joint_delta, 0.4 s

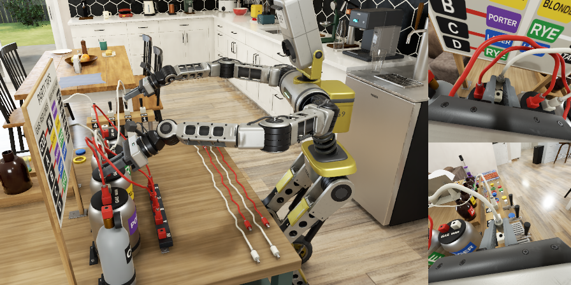R joints 94 29 -91 57 -121 34 37, 770 -208 1041, 90 13 -42, 14 -99 0, 16. L joints 101 48 -103 64 -127 36 53, 727 420 1041, 88 20 -42, 23 -97 0, 16. Torso joints 340. Base. Camera 460 1260 1535, -4 -89 -45, -100 6 -2

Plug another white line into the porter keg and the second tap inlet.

R490496500503479494522484 L490500501507480499521484 B500500500
